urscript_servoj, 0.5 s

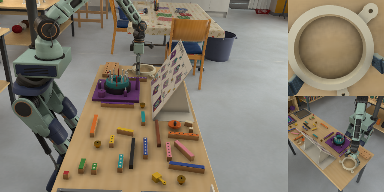R joints -29 47 3 95 -3 38 34, 484 270 17, 0 0 -100, -1 -100 0, 137. Torso joints 356. Base. Camera 488 -1375 686, 2 89 -46, 100 0 4
servoj([-0.5020, 0.8158, 0.0473, 1.6659, -0.0576, 0.6598, 0.5853])
rq_move(3)
set_torso([0.356])
set_base([0.000, 0.000, 0.0000])

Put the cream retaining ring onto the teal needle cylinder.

servoj([-0.3954, 0.5440, 0.0559, 1.9299, -0.0485, 0.6707, 0.4870])
rq_move(19)
set_base([0.000, 0.000, -0.0001])
